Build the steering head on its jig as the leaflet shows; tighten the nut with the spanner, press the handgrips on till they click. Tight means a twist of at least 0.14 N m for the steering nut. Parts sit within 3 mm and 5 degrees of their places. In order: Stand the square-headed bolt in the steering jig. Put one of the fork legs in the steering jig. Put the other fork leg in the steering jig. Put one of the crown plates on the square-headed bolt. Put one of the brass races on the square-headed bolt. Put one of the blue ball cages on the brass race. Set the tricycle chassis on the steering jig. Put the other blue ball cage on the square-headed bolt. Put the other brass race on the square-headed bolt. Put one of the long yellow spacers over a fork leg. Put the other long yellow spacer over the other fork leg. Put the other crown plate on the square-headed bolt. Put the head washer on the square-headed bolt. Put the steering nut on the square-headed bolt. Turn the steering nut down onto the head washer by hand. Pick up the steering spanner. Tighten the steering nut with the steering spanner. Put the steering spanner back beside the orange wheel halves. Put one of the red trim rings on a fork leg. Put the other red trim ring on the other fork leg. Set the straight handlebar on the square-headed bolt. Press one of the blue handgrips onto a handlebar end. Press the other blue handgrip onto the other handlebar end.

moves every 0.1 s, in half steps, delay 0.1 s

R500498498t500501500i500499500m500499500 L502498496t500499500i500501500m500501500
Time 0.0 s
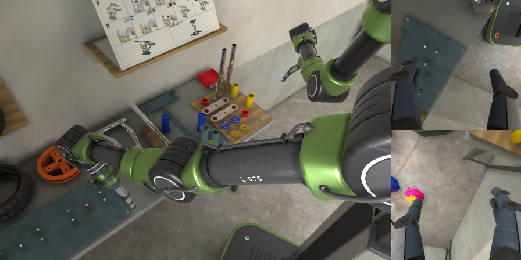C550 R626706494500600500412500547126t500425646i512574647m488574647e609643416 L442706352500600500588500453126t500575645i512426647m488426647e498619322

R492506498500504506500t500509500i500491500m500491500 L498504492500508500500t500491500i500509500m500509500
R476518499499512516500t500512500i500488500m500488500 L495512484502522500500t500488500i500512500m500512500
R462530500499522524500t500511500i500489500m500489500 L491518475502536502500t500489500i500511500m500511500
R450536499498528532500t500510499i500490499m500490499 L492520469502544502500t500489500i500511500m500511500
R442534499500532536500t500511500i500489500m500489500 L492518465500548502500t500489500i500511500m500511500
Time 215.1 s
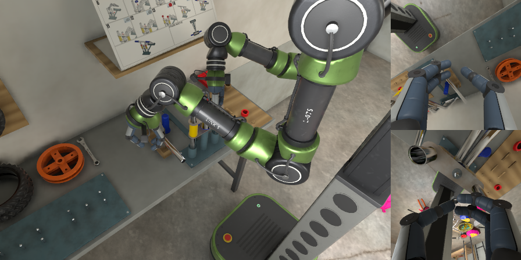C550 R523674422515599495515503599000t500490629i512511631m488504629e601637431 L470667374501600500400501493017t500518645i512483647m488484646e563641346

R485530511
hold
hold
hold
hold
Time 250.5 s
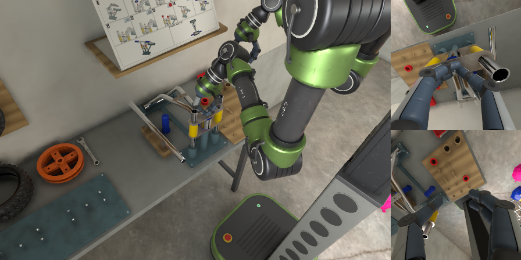C550 R551664478500600500598500520048t500467645i512532646m488532646e628642430 L516682424499600500404499472000t500510644i512500645m488487647e554642347

L502500500500628500500t500495498
L502500500502642500500t500494498i500501499m500508497
L504498502504646500500t500493498i500502499
L502498502504632502500t500495498m500505498
L502498502504588502500t500499499i500500501m500501499
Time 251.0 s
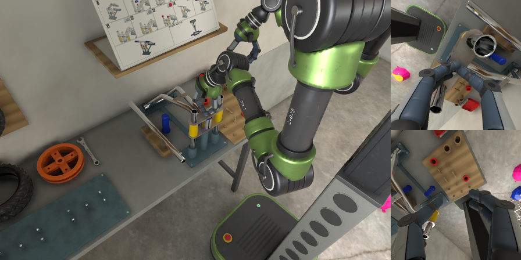C550 R550664478500600500598500520048t500467645i512532646m488532646e628642430 L516682424501600499414502551000t500511645i512500644m488488647e558641336

L502498500504530502500t500501499i500498500m500499500
L502498498502460500500t500502500i500497500m500497500
L502500496502406500500t500503500i500496500m500496500
L500500496500374500500t500504500i500495501m500496500
L498498498500360502500t500502501i500497503m500505500
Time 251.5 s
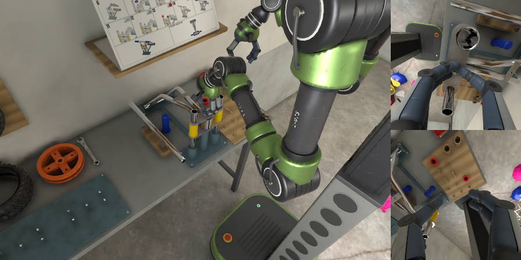C550 R550664478500600500598500520048t500467645i512532646m488532646e628642430 L516682424501600500423501563004t500513644i512499644m488485647e559640334

L498498498500354502500t500502501m500505500
L500498498500366504500t500502501
L500498498500408504500t500499500i500497501m500501499
Lt500496498i500499500m500504498
L500500498498480502500t500492497i500502499m500507497
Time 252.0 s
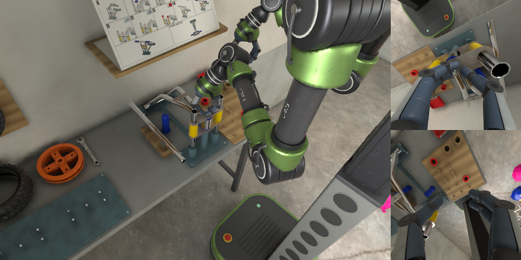C550 R550664478500600500598500520048t500467645i512532646m488532646e628642430 L516682424500600501402500479007t500516645i512499645m488487647e554642345

L500500498498506500500t500492497i500504498m500508497
L500500500500552500500
L500500502500598500500m500508497
L502500502500628500500
L502498500500642500500m500508497
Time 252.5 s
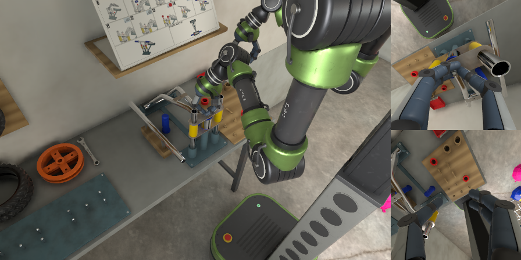C550 R551664478500600500598500520048t500467645i512532646m488532646e628642430 L516682424500600500400500494000t500511643i512500644m488488646e555642343

L502498500502646500500t500495498
L502498502504632502500t500497499i500501500m500505498
L502498502506588502500t500499500i500500501m500501500
L502498500504530502500t500501500i500499500m500498500
L500500498502460500500t500502500i500497500m500497500
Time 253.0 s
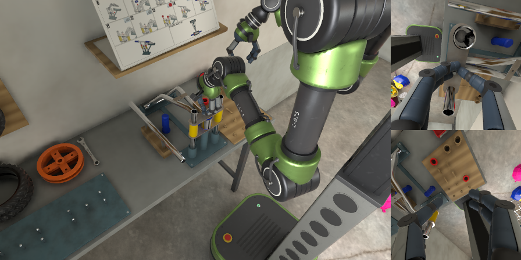C550 R550664478500600500598500520048t500467645i512532646m488532646e628642430 L516682425500600499435501576000t500512644i512500644m488488646e560640333

L500500496500406500500t500503500i500496500m500497500
L500500498500372500500i500497500
L500498498502360502500t500504501i500498502m500504500
L500498498502356502500
L500498498500368504500t500503501i500499502
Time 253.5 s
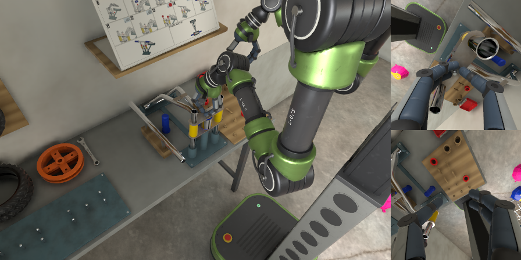C550 R550664478500600500598500520048t500467645i512532646m488532646e628642430 L516682424501600500405501530007t500515644i512497644m488486646e557641337

L500498498498408504500t500500501i500497501m500501499
L500498498498450502500t500495499i500499500m500503498
Lt500492497i500502499m500506497
L500498498t500492497
Lt500494498i500503499m500507498
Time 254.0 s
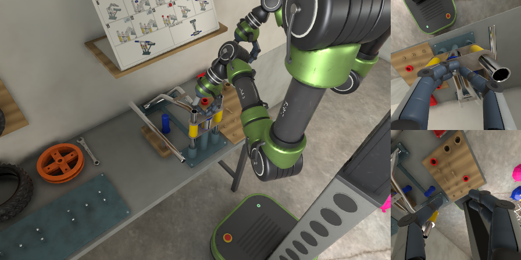C550 R550664478500600500598500520048t500467645i512532646m488532646e628642430 L516682424500600501404500471003t500513644i512498645m488488646e554642346

Lt500498500
L500500500500510500500
L500500500500550500500t500498499m500508497
L500500500500594500500t500497499m500508497
L500500500500626500500t500496498i500502499m500508497
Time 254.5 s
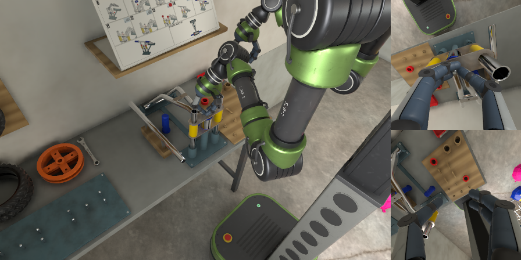C550 R551664478500600500598500520048t500467645i512532646m488532646e628642430 L516682424500600500403500478000t500511643i512500644m488488646e554642346

L502500500502642500500
L502500502502646500500t500496499
L502500502504636502500t500497499i500502500m500506498
L500498502504594502500t500499500i500501500m500501500
L500500500504538502500t500501500i500499500m500498500
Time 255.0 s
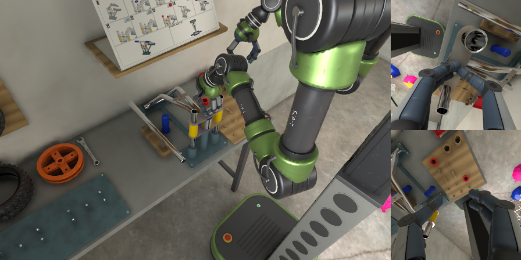C550 R550664478500600500598500520048t500467645i512532646m488532646e628642430 L516682425501600499424502565000t500512643i512500644m488489646e559640334

L500500498502466500500t500502500i500497500m500497500
L502500496502410500500t500503500i500496500m500497500
L502500496502374500500i500497500m500498500
L500498498502360502500t500504502i500498503m500505500
L500498498500356504500t500505502m500505500
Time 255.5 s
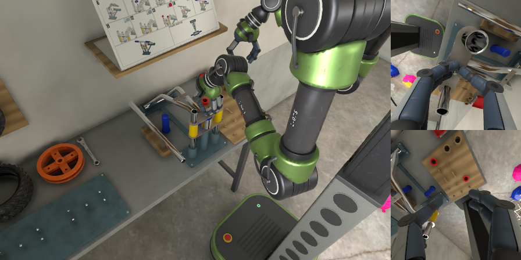C550 R550664478500600500598500520048t500467645i512532646m488532646e628642430 L516682424501600500413501550005t500514643i512498644m488486646e558641335

L500498498500366504500t500504502i500499502
L500498498498404504500t500499500i500497501m500501499
L498500498498446502500t500494498i500499500m500504498
Lt500490496i500502498m500507496
L500500498500504500500m500507497
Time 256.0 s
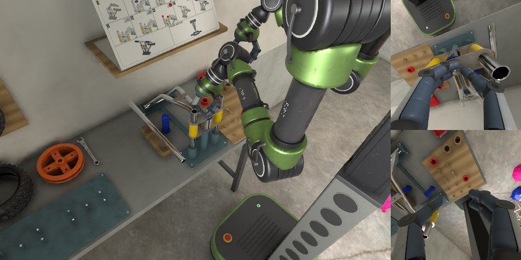C550 R550664478500600500598500520048t500467645i512532646m488532646e628642430 L516682424499600501404500473006t500516645i512498645m488487647e554642346

L500498498500550500500t500494498i500503499m500508497
L500498500500594500500t500497499
L502500500500626500500m500508497
L502500502500640500500i500503499
L502500502502646500500t500497499
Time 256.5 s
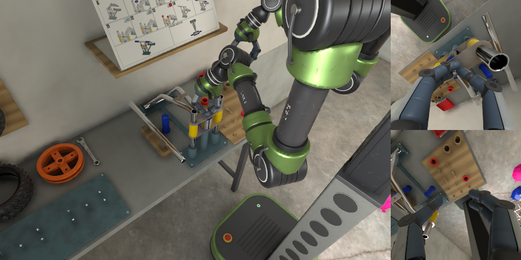C550 R551664478500600500598500520048t500467645i512532646m488532646e628642430 L516682424501600500401501511000t500511643i512500644m488489646e556641340

L502498502502636502500t500497499i500502499m500505498
L500498502504594502500t500499500i500500499m500501500
L500498500504538502500t500501500i500498500m500498500
L500500498502466500500t500502500i500497501m500497500
L502500496502410500500t500502500i500497501m500497500
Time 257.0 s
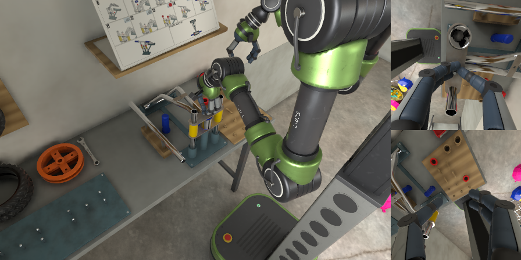C550 R550664478500600500598500520048t500467645i512532646m488532646e628642430 L516682425500600500437500578001t500512643i512500644m488488647e561640333

L500500498502376500500t500502500
L498498498502360502500t500505502i500497502m500504500
L498498498500356502500
L500498498500364504500t500504502i500498502m500502500
L500498498498404504500t500499500i500498501m500502499
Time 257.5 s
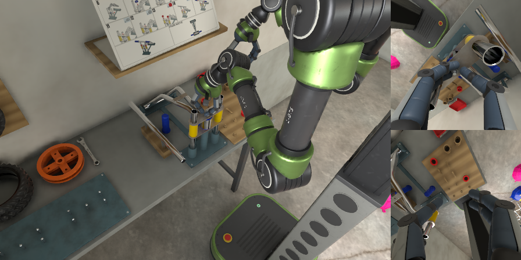C550 R550664478500600500598500520048t500467645i512532646m488532646e628642430 L516682424501600501401501512007t500517645i512498645m488487647e556641340

L500498498498446502500t500494498i500501499m500504497
Lt500491497i500503499m500507497
hold
Li500502499m500506498
Lt500497499i500503499m500508498
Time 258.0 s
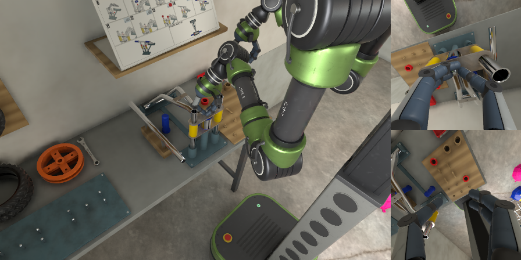C550 R551664478500600500598500520048t500467645i512532646m488532646e628642430 L516682424500600500405500470001t500511643i512500644m488488646e554642347

L500500500500530500500t500497499
L500500500500574500500m500508497
L500500500500614500500t500496499
L500500500500636500500
L502500500502644500500
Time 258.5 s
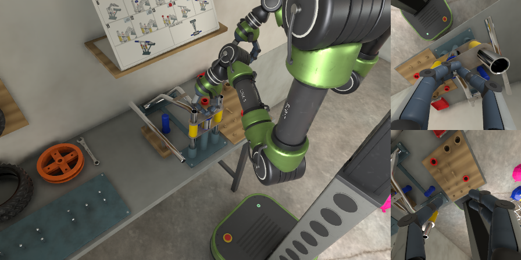C550 R551664478500600500598500520048t500467645i512532646m488532646e628642430 L516682424501600500400501501000t500511643i512501644m488489646e555642342

L502500502504648500500
L502500502504618502500t500498499i500501500m500503499
Lt500500499i500499500m500499500
L502500500504500502500t500502500i500498500m500498500
L502500498502436500500t500503500i500496500m500497500
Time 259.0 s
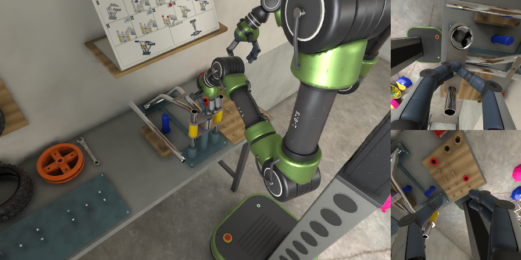C550 R550664478500600500598500520048t500467645i512532646m488532646e628642430 L516682425501600499437501577000t500511643i512501644m488488646e560640333

L500500496502390500500m500497500
L498498498502366502500t500504502i500495503m500500501
L498498498500356502500t500505502m500504500
L500498498500356504500
L500498498500382504500t500501500m500502499
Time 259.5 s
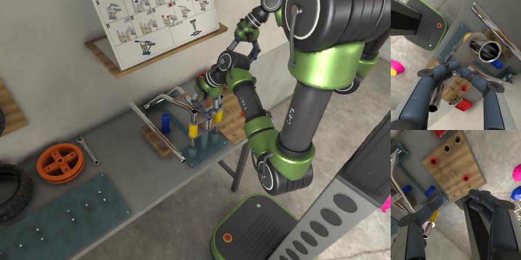C550 R550664478500600500598500520048t500467645i512532646m488532646e628642430 L516682424501600501402501522007t500516644i512498645m488486647e557641338

L500498498498426504500t500496499i500499500m500504498
Lt500492497i500503498m500506497
Lt500492497m500507497
L500500498500526500500
L500500500500572498500
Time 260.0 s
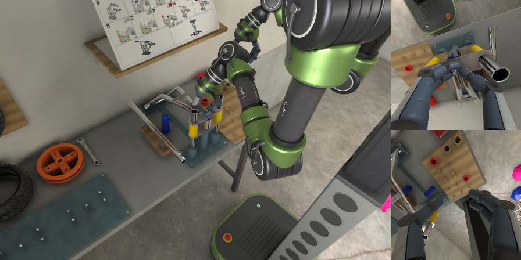C550 R550664478500600500598500520048t500467645i512532646m488532646e628642430 L516682424499600500404499470001t500512643i512500644m488488646e554642347

L500500500500614498500t500498500
L500500500500636500500
L502500502502644500500i500502500m500506498
L502500502504646502500t500497499
L502500502504616502500t500498499i500501500m500503499
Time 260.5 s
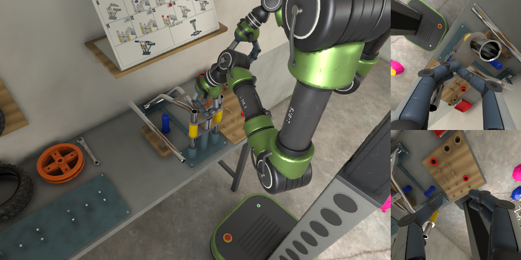C550 R551664478500600500598500520048t500467645i512532646m488532646e628642430 L516682424501600499408502540000t500511643i512500644m488489646e557641337

Lt500500499i500499500m500499500
L500500500504500502500t500502500i500497500m500498500
L500500498502436500500i500497500m500498500
L500500496500390500500m500498500
L500498498500366500500t500503502i500495503m500499501
